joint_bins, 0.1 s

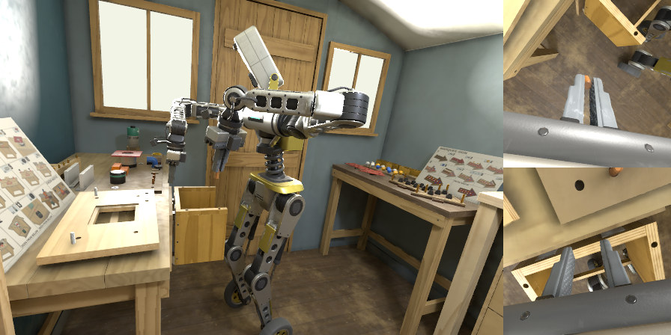R joints 92 21 -103 95 85 -79 97, 451 -56 935, 9 -6 -99, -37 -93 2, 32. L joints 124 68 -117 113 111 -77 -35, 403 262 1065, 7 -25 -97, -97 -25 0, 8. Torso joints 448. Base. Camera 713 891 1251, -55 -80 -25, -84 54 10

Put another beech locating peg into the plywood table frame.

130 140 128 129 132 128 119 74 128 128 128 129 128 128 128 0 129 128 128 128
